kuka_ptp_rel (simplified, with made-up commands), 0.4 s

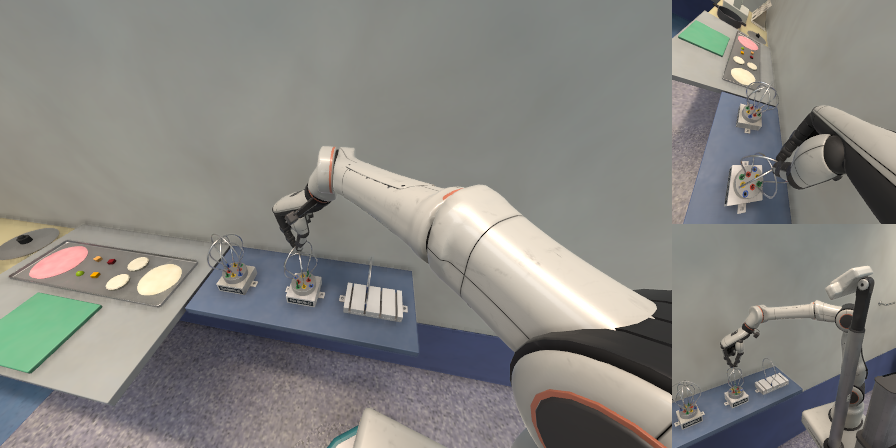R joints -47 5 98 8 53 -53, 407 481 237, 0 -1 -100, 28 96 -1, 0, tips 22 57 177, 24 77 179, 9 64 89, -14 61 80, -31 60 72. Torso joints 474. Base. Camera 19 192 691, 71 31 -63, 40 -92 0

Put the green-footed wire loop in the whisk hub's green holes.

PTP_REL {A1 0.12, A2 -0.07, A3 0.89, A4 0.64, A5 -0.85, A6 -0.35}
